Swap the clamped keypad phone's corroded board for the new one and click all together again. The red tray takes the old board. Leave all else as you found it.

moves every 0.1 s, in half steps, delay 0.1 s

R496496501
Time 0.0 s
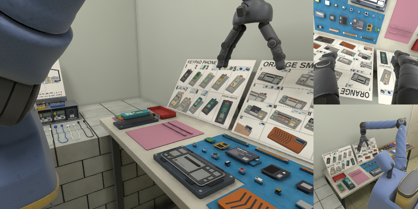C515 R572509409500600500436500577152t500408677i515590678m485590678e526414309

R496496501 B495500500
B483500500
B468500501
B456500501
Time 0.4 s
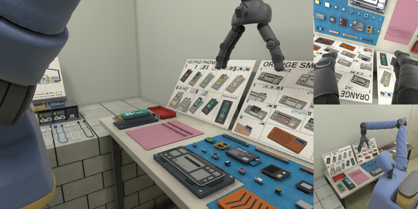C515 R567510405500600499436500577152t500408677i515590678m485590678e521413304

B447500500
B445500500
B450500501
B461500501
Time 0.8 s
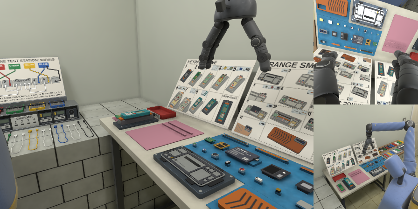C515 R549509390500600500436500577152t500408677i515590678m485590678e504414290

B475500500
hold
hold
hold
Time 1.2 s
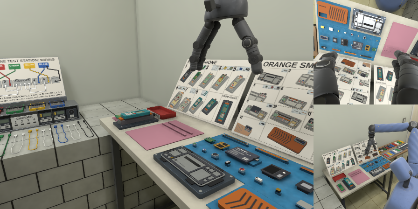C515 R546509387500600500436500577152t500408677i515590678m485590678e500414287

hold
hold
hold
hold
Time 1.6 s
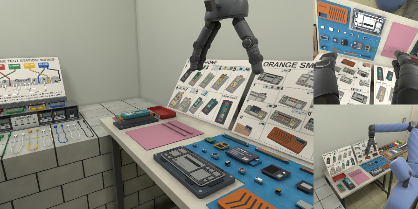C515 R545509387500600500436500577152t500408677i515590678m485590678e500414286

hold
hold
R496496499
R496494499
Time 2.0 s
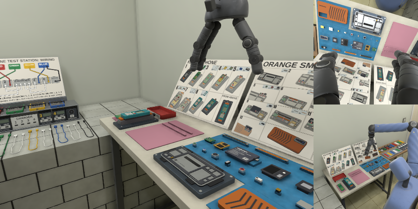C515 R545509387500600500436500577152t500408677i515590678m485590678e500414286

R497494496
R499494496
R501494494502502498500
R501492492
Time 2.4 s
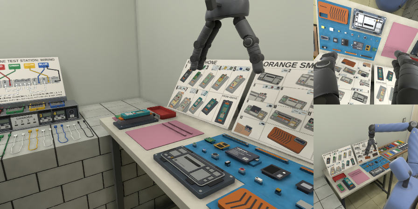C515 R546509386500600500436500577152t500408677i515590678m485590678e499414285

R499492490
R501492490502500498500
R500490488502502498500e496500484
R502488486502502498500e494498485
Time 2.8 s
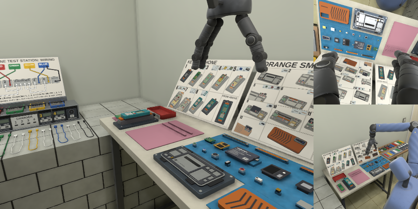C515 R547507383502600501437500578152t500408677i515590678m485590678e498414282

R502488486502502498500e493500483
R504490483502502498500e495502481
R503488481504502497500e495502479
R503486481504502497500
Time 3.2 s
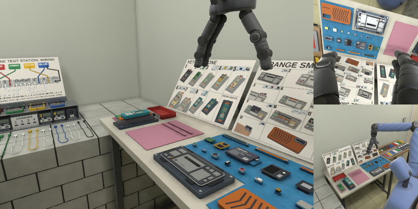C515 R548506380503600503438499578152t500408677i515590678m485590678e496413278

R503486479504502497500
R503488477502502498500
R503486477504504497500e490502473
R503486477503504495500e488500471
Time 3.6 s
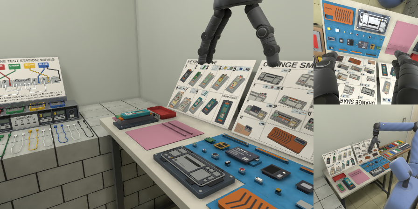C515 R549503375505600506439498580152t500408677i515590678m485590678e494413272

R502486473503502495500e489504469
R504486473504502497500e491506467
R504486473506504497500e489506465
R502486473506504497500e489506465
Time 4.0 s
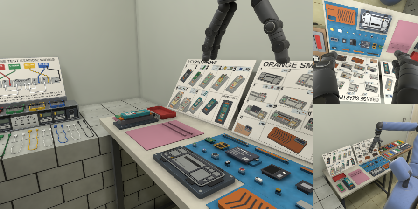C515 R551501370507599509441497581152t500408677i515590678m485590678e491413265

R502486469503504495500e488510463
R502486469503504495500e488512463
R502486469506504497500e488512459
R502486469506502497500e488512457
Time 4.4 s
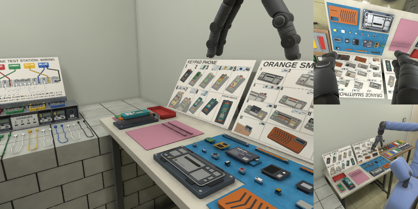C515 R552499364510599512443495582152t500408677i515590678m485590678e488415257

R502488469506502497500e488514457
R502490469506504497500e486516458
R502490469508504497500e485518456
R500490470507504495500e485520456
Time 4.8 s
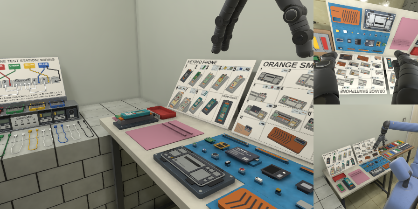C515 R553497357512598517445492583152t500408677i515590678m485590678e484418248

R499490468507504495500e485520456
R498492470508502497500e487522455
R498494470508502497500e487524455
R498494472508502497500e487528455
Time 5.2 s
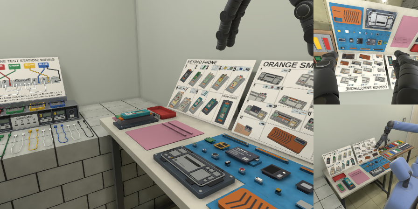C515 R553496350515596523447488584152t500408677i515590678m485590678e481422238

R496496472508502497500e488530457
R496496474508502497500e487530455
R496498474508502497500e489532455
R495498477510502497500e489534455
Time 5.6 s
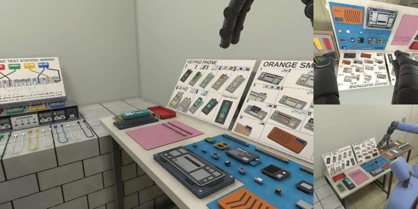C515 R553496344518594529448484584152t500408677i515590678m485590678e478427229

R495500479510502499500e489538455
R493500479510502499500e490540457
R493502481510502497500e490542459
R492502485510502497500e492544459
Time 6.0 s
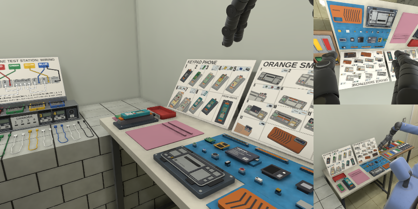C515 R552497341519592535448479583152t500408677i515590678m485590678e475434220

R492504487510500499500e494546460
R492508487510500501500e496548462
R492510487510500501500e496552462
R491510491512500500500e499554464
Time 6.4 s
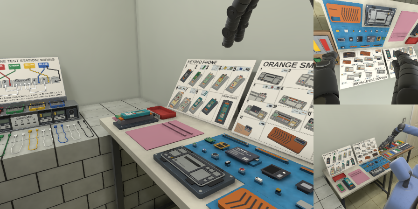C515 R551499338520588543448472581152t500408677i515590678m485590678e473443213

R489510496512500498500e499556466
R491516497512502502500e505564467
R499526494513504508500e512572472
R505534495514506514500e518578473
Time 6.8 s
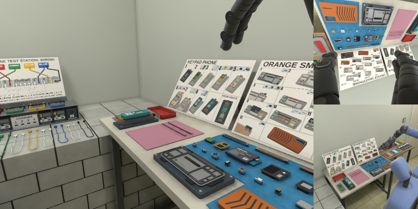C515 R551503337519585550450464579152t500408677i515590678m485590678e474455206

R506536501515506516500e523582476
R503536508515506516500e526582482
R500538512515504516500
R499538518515504516500
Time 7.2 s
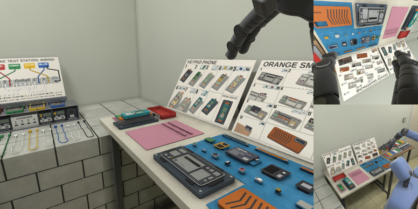C515 R552512338511580558458450576152t500408677i515590678m485590678e479471203

R500538526515502516500e532584499
R499534533513500516500e535580503
R495534537513500516500e534574509
R492532542513500516500e532570513
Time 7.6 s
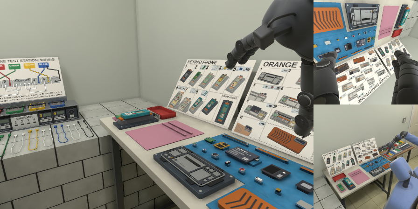C515 R551521346501574567467437570152t500408677i515590678m485590678e486488204

R491528548510498515500e537566519
R490528554510496515500e538558525
R486526559510496515500e536554527
R483522563510496515500e537548531
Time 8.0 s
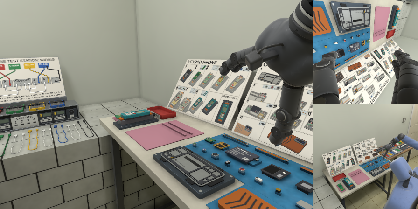C515 R549527357491568572473428564152t500408677i515590678m485590678e495503210

R481520565508494515500e538546535
R478520570506492515500e540542541
R476514572506492513500
R471510579506492513500
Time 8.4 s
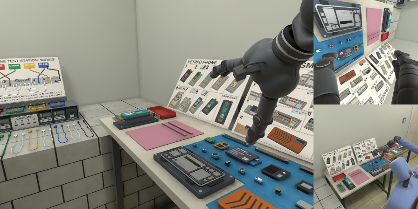C515 R544531373480563575478423560152t500408677i515590678m485590678e504512219

R467512580506490513500e544532550
R467506576504490512500e536522549
R465502578503490510500e540518555
R461502581501490510500e544520562
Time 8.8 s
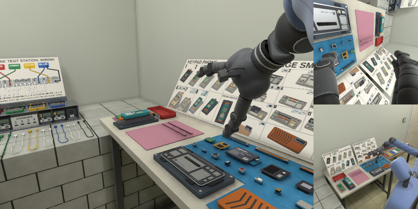C515 R538533389469560574480420556152t500408677i515590678m485590678e514519231

R459500581501490510500e542514563
R457496579499488508500e538506565
R453494578499488506500e540498567
R451492576499488506500e536498565
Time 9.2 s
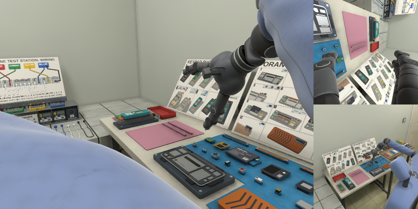C515 R530533404461558571480419555152t500408677i515590678m485590678e524520246

R450492574497488507500e535496570
R450490572497488505500e533490570
R446490571494490503500e533484572
R444490569494490503500e528478569
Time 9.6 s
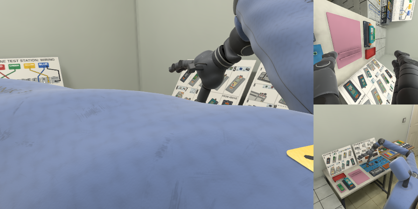C515 R518532421452559565478420557152t500408677i515590678m485590678e531518262

R445488567494490501500e526472569
R445488563494488501500e524468569
R444490559492490499500e518468570
R446490557492490499500e520468570
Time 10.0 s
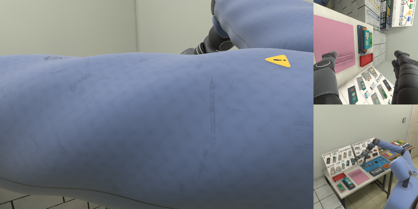C515 R508530432447561559475423558152t500408677i515590678m485590678e536511278

R445490555491490497500e515460571
R445490551491490495500e512454567
R444490547489492496500e510452565
R448492544489492496500e506452566
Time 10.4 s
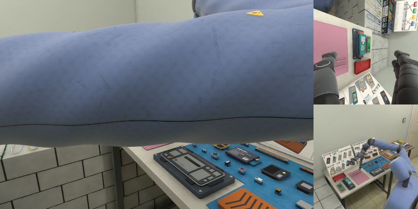C515 R497529443445566550469428562152t500408677i515590678m485590678e539501293

R452494542489492494500e505450562
R451494538489494494500e501450561
R453494535489494494500e497444559
R456496533489494492500e496444553
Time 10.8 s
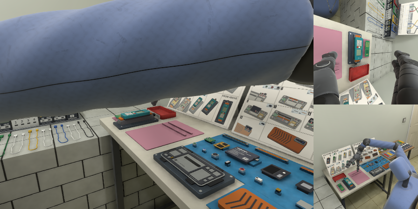C515 R486529452445573541462435566152t500408677i515590678m485590678e539490307

R458496530489496492500e490442558
R460498528488496490500e490444554
R463498524490496489500e487444548
R465498521490496489500e484442545
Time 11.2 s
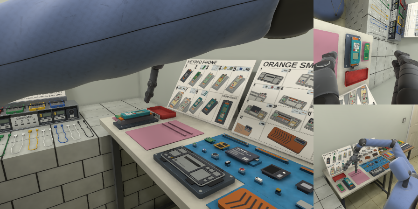C515 R480529457449579534457442569152t500408677i515590678m485590678e537477319

R469498521490498489500e481442547
R470500519488500490500e480444543
R474500516488500490500e478444542
R476500516490498487500e476444542
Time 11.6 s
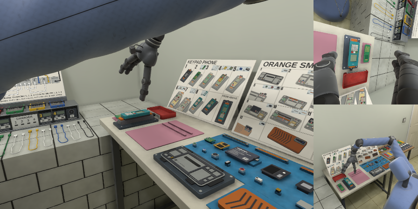C515 R474530461455586526452453573152t500408677i515590678m485590678e533464329

R480498513490500487500e475446538
R481498511490500487500e473446536
R485500510490500487500e472448532
R485500510492502487500e470450533
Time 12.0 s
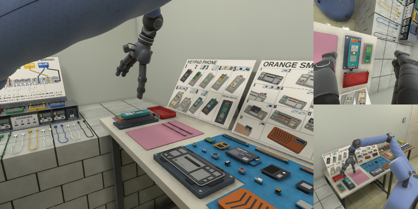C515 R471530463462590520448461576152t500408677i515590678m485590678e527453337

R489498508492502489500e472452528
R491498505492502489500e470452529
R493498505492502487500e470454529
R493498505492502487500e468456527
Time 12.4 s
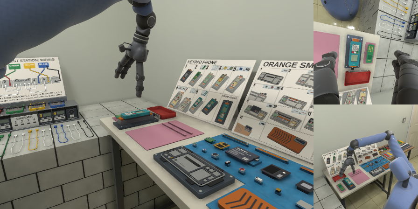C515 R470530464470594515446470579152t500408677i515590678m485590678e520442343

R495496505492502489500e469458525
R499498504494502489500e469460523
R501496504494504489500
R500496502494504489500e470464519
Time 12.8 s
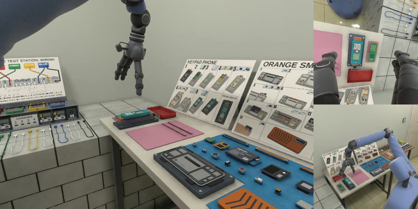C515 R470530465477597511446478581152t500408677i515590678m485590678e514434347

R500496502494504489500
R500494502494502489500e468466517
R502494500495502491500e470468515
R502494500497504490500
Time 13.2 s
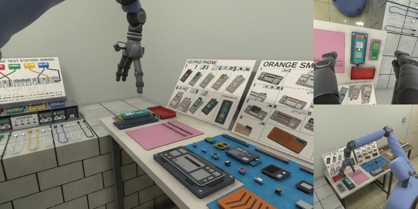C515 R471530465484599508446485583152t500408677i515590678m485590678e507426351

R502494500497504490500e476476514
R504496499497502490500
R502494502497502492500e473476512
R502494502497504492500
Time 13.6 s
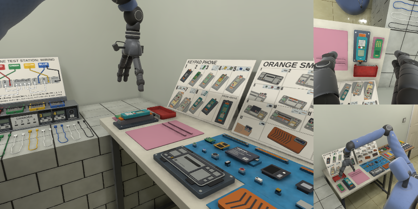C515 R473529465491599506448490585152t500408677i515590678m485590678e502421353

R502492500497502492500
R504494499497502494500e483484509
R504496499497502494500e483484509
R502494500497502494500e485486508
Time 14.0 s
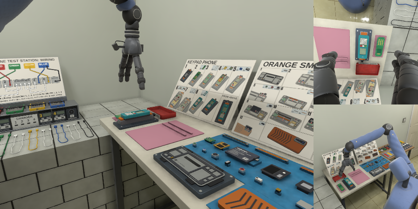C515 R474528465495600504449494586152t500408677i515590678m485590678e498417354

R500494498e487490506
R500494498499502496500
R500496500499502496500
hold
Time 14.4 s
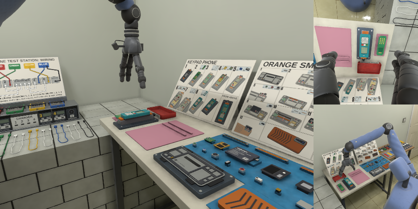C515 R475527465498600503450497587152t500408677i515590678m485590678e495414355

R498498500500500498500
hold
R498496498
R498496500
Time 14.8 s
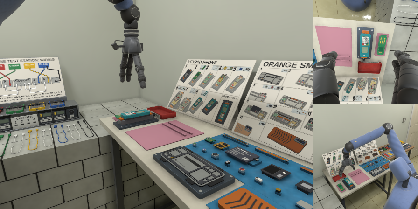C515 R475527465498600503450497586152t500408677i515590678m485590678e495414355

hold
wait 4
R496496499
R494496499
hold
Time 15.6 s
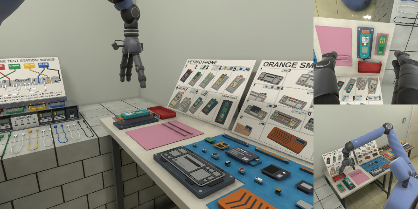C515 R475527465498600503450497586152t500408677i515590678m485590678e495414355

hold
hold
R498508500t500508500i500492500m500492500
R500524502t500512500i500488500m500488500e506510511
R500544502t500511500i500489500m500489500
